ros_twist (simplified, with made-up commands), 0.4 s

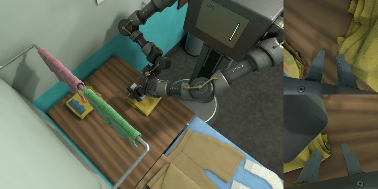R 400 -244 814, 50 -39 -77, 1 -89 46, 40. L 522 -237 811, 19 -57 -80, -6 80 -59, 24. Base. Camera 854 218 1882, -32 -33 -89, -68 73 -2

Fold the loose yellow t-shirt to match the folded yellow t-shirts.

right_twist: {linear: {x: -0.001, y: 0.001, z: 0.045}, angular: {x: 0.02, y: 0.03, z: 0.00}}
right_gripper: {position: 0.040}
left_twist: {linear: {x: 0.000, y: 0.005, z: 0.056}, angular: {x: -0.15, y: -0.03, z: 0.11}}
left_gripper: {position: 0.024}
cmd_vel: {linear: {x: 0.000, y: 0.000}, angular: {z: 0.000}}
